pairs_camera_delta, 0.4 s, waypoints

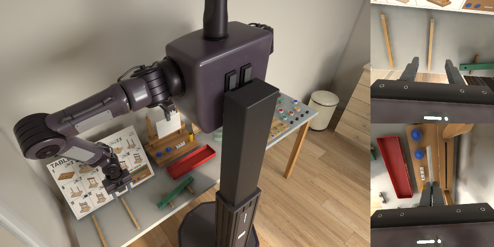R -94 -28 1253, 7 75 66, -57 -51 65, 3. L -274 311 1024, 6 75 66, 82 -41 40, 54. Base. Camera 1797, -7 -75 -66

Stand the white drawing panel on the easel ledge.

R: position x=-26 y=-23 z=+29 rotation rx=+0.2 ry=+0.0 rz=+0.0 grip=-3 | L: position x=+0 y=+0 z=+0 | base forward=+0 left=+0 turn_left=+0.0
